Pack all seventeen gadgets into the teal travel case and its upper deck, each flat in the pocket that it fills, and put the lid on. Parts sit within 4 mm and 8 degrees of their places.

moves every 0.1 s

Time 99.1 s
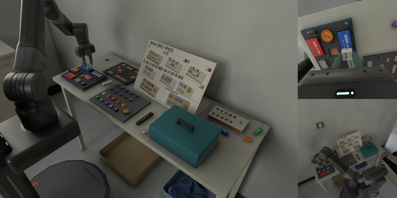C539 R396675557500600500574500567033e378546500

R478503474500492500500
R483505480500494501500
R489506487500496501500
R495504493500498500500
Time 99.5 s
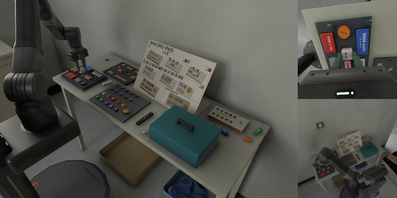C539 R389678549500600500567500574033e374543498

R498502497
hold
hold
hold
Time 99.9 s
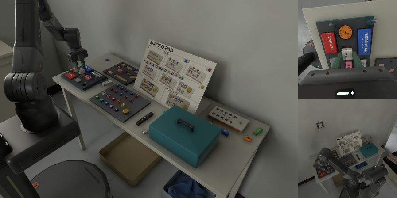C539 R388678548500600500567500575033e373543498

R500505499
R500510498
R500511498
R500509499
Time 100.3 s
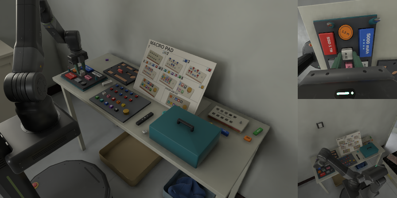C539 R388682548500600500567500575033e373545500

R500506499
R500504499
R500502499
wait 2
R500499499
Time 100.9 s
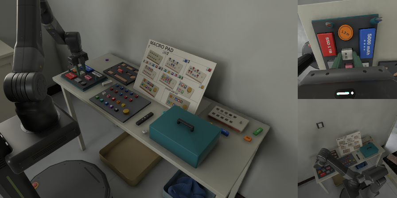C539 R388684548500600500567500575033e373546501

hold
hold
hold
R500499499500500500510
R500499499500500500507
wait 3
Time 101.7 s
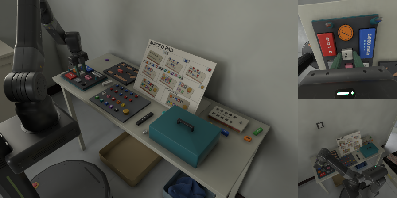C539 R388684548500600500567500575040e373546501

hold
R501497499
R502492499
R507485499
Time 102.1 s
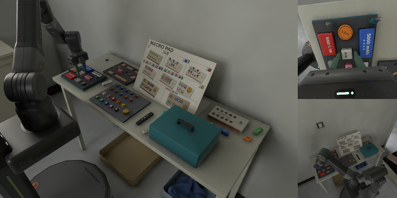C539 R388682548500600500567500575040e374546500

R518480500
R531479503500500500486
R542485504500501500500
R548491505
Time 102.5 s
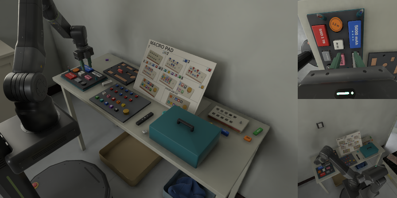C539 R400675549500600500567500574040e381542497

R551496505500501500500
R551499505
R551500505500501500500
R551500505
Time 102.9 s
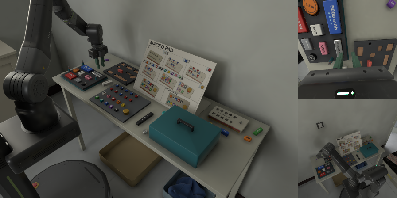C539 R422674552499600500568501573026e393546499

R549501504500501499500
R544502504
R538503504501501499500
R532504503
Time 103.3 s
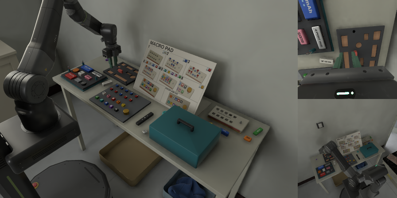C539 R441675555500600500569500573026e404551501

R525505502500501500500
R518505501
R510506500
R504504500
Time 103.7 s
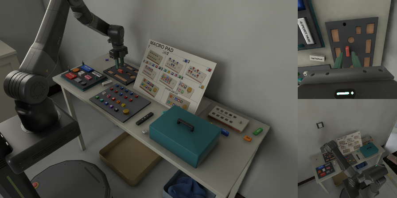C539 R450678556500600500569500572026e409555502

hold
R500500499
hold
hold
R499506499
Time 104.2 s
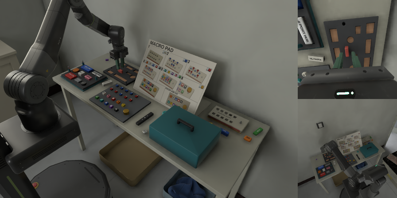C539 R450679556500600500569500572026e409556503

R499512499
R499514499
R499512499
R499509498
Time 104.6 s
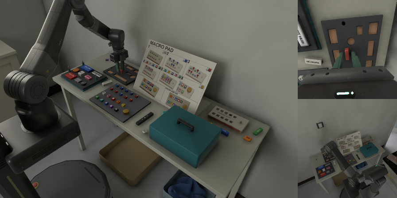C539 R450684556500600500569500572026e410559505

R500506499
hold
hold
R500499499500500500474
hold
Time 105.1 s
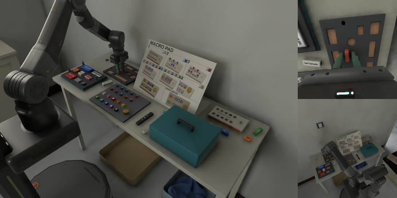C539 R450686556500600500569500572026e410560505

hold
hold
hold
hold
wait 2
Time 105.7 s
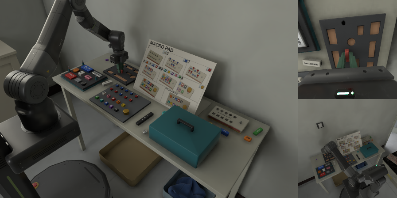C539 R450686556500600500569500572011e410560506

R500491499
R499483499500501500500
R496474498501506500500
R493472497500511500500
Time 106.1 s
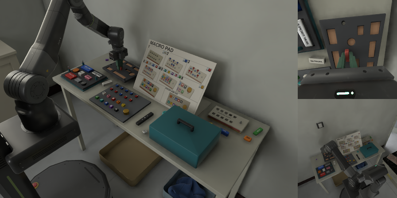C539 R449678555500600500574500568011e409556503

R491474498500516500500
R489481498500519500500
R488487497500520500500
R488490497500519500500
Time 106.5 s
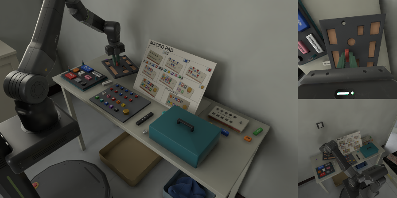C539 R444671555500600500589500545011e405550499

R488493498500519500500
R488494498500520500500
R488495497500520500500
R488495497500520500500
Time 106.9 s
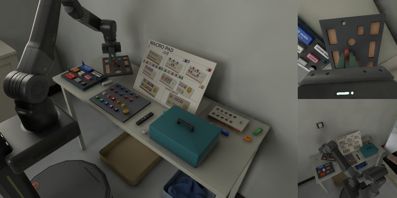C539 R439669554500600500599500517011e402547498

R488495497500520500500
R488496497500519500500
R488497497500519500500
R488497497500520500500
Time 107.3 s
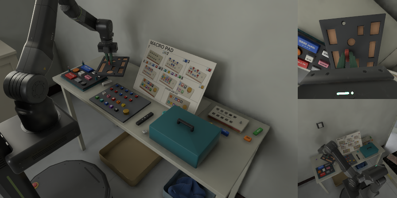C539 R434668553500600500599500487011e399545496

R488496497500520500500
R488496497500520500500
R488497497500520500500
R488498497500519500500
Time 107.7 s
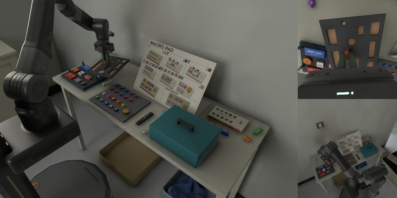C539 R428667552500600500591500458011e396543495

R488498497500519500500
R488497497500520500500
R488497497500520500500
R488498497500520500500
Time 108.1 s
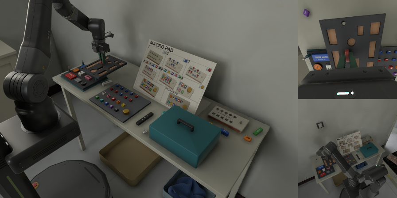C539 R423667551500600500575500434011e393542494

R488498497500520500500
R488498497501519500500
R488498497501519500500
R488498497500520500500
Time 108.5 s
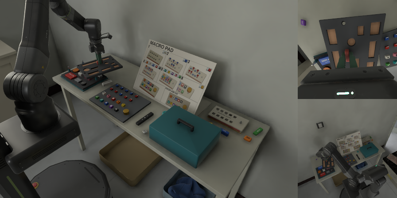C539 R418666551500600500552500415011e390540493

R489498497500520500500
R489498497500520500500
R488498497500520500500
R488498497500519500500
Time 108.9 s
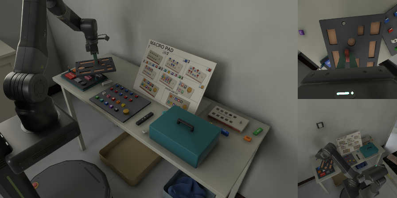C539 R413666550500600500524500403011e387539493

R488498497500519500500
R488498497500520500500
R488499497500520500500
R488499497500520500500
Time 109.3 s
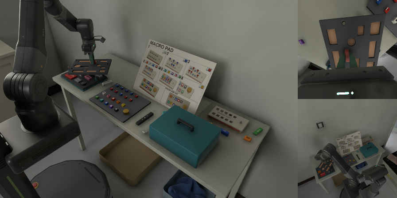C539 R408666549500600500495500400011e385538492

R488499497500520500500
R488498497500520500500
R488499497500519501500
R488500497500519501500
